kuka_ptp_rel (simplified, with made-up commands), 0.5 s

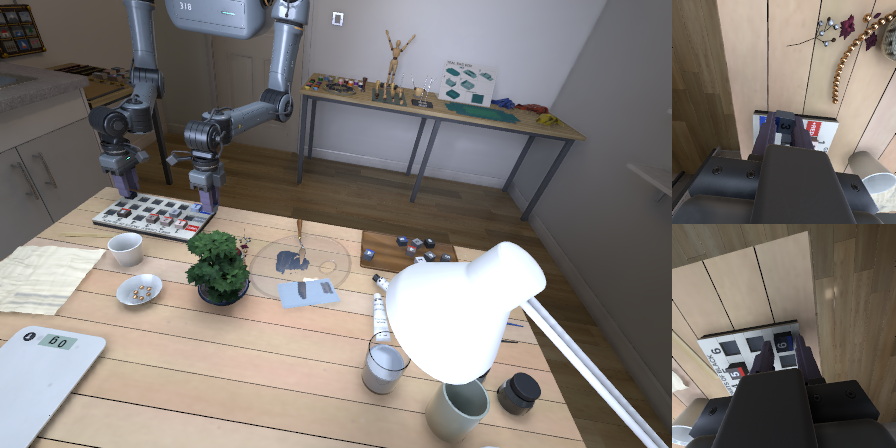R joints 6 1 -25 87 46 -94 70, 435 -147 48, 0 -1 -100, -100 2 0, 32. L joints 10 -2 -19 86 17 -96 85, 473 130 71, 0 0 -100, 99 -11 0, 24. Torso joints 521. Base. Camera 1198 511 616, -80 -2 -59, -12 98 13

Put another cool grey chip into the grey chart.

R: PTP_REL {A1 0.38, A2 2.88, A3 -1.21, A4 3.56, A5 0.60, A6 -3.81, A7 0.55}
L: PTP_REL {A1 0.16, A2 -0.38, A3 -2.11, A4 -0.31, A5 1.14, A6 0.07, A7 1.99}
L: GRIP(0.2)
